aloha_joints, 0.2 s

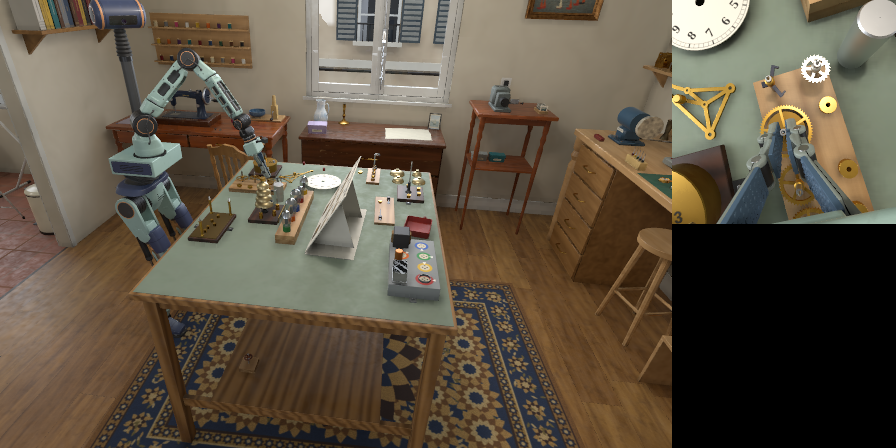R joints -39 38 -27 113 38 13 -15, 565 130 74, 38 -1 -92, -1 -100 1, 7. Torso joints 420. Base. Camera 1183 -1716 890, -12 86 -50, 99 15 2
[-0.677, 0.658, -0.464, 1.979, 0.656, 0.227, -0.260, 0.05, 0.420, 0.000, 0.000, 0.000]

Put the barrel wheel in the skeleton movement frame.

[-0.700, 0.643, -0.492, 1.980, 0.644, 0.247, -0.246, 0.00, 0.420, 0.000, 0.000, 0.000]
